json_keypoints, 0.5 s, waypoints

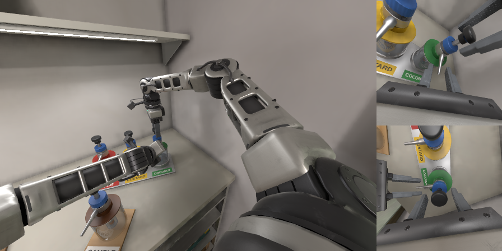R 552 -342 1063, 0 0 -100, 92 -39 0, 58. L 495 -301 1001, 51 -67 -54, -41 -74 54, 30. Base. Head -48 29. Camera 101 -67 1369, 59 -65 -48, -74 -67 0
{"right": {"points": [552.8, -341.6, 1182.7, 516.2, -326.2, 1062.9, 588.4, -356.9, 1062.6]}, "left": {"points": [434.0, -220.5, 1066.4, 484.6, -319.5, 1014.8, 504.9, -282.5, 988.0]}, "base": [0.0, 0.0, 0.000], "head": [-0.834, 0.500]}

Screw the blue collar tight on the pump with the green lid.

{"right": {"points": [554.1, -340.8, 1149.8, 517.7, -325.4, 1029.9, 589.9, -356.1, 1029.7]}, "left": {"points": [438.2, -226.1, 1061.9, 489.0, -325.0, 1010.3, 509.0, -288.5, 983.7]}, "base": [0.4, 0.0, 0.000], "head": [-0.829, 0.500]}
